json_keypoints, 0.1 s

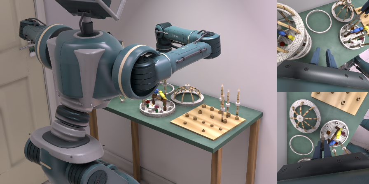R 450 9 138, 0 0 -100, -86 -50 0, 7. L 384 210 110, 43 -34 -84, -62 -79 0, 21. Base. Camera -906 -1119 864, 66 63 -41, 68 -73 -4
{"right": {"points": [449.5, 10.0, 257.8, 461.1, 16.2, 137.7, 438.0, 2.7, 137.8]}, "left": {"points": [332.4, 250.5, 210.2, 371.2, 193.9, 109.5, 396.7, 226.3, 109.6]}, "base": [0.0, 0.0, 0.000]}

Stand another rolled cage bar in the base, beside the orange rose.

{"right": {"points": [448.2, 14.1, 252.5, 460.3, 20.8, 132.6, 436.7, 7.1, 132.5]}, "base": [0.1, 0.0, 0.000]}
